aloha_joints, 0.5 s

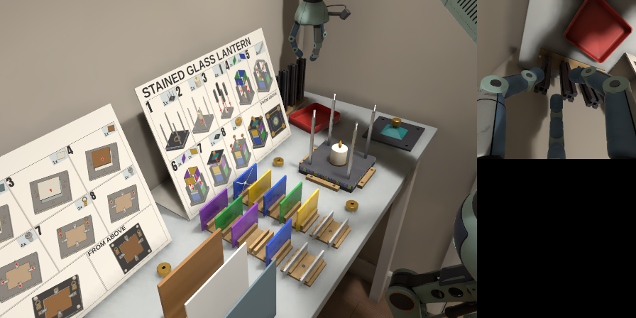R joints 33 40 60 6 72 -105, 513 -331 952, -1 1 -100, 33 94 0, 36, tips 0 -26 147, 22 13 146, -23 13 146. Torso joints 216. Base. Camera 158 774 1396, 39 -71 -58, -89 -46 -3
[0.571, 0.697, 1.054, 0.099, 1.258, -1.828, 0.26, 0.000, -0.026, 0.147, 0.022, 0.013, 0.146, -0.023, 0.013, 0.146, 0.216, 0.000, 0.000, 0.000]

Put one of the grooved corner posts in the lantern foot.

[0.587, 0.793, 0.882, 0.096, 1.321, -2.010, 0.26, 0.000, -0.026, 0.146, 0.023, 0.014, 0.146, -0.023, 0.013, 0.146, 0.216, 0.000, 0.000, 0.000]
